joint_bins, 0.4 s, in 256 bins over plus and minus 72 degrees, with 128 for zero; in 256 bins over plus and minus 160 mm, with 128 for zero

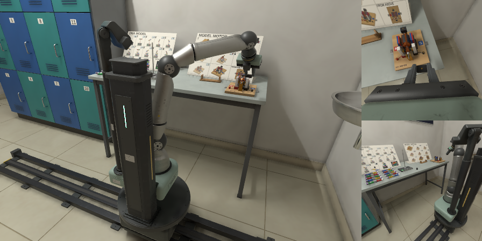R joints 52 5 -10 73 -147 -77 -53, 385 -386 902, 64 -11 -76, -16 -99 0, 27. Torso joints 34. Base. Camera -733 -447 1141, 83 33 -44, 38 -92 2

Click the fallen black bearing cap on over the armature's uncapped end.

128 134 145 127 125 133 127 0 127 128 128 128
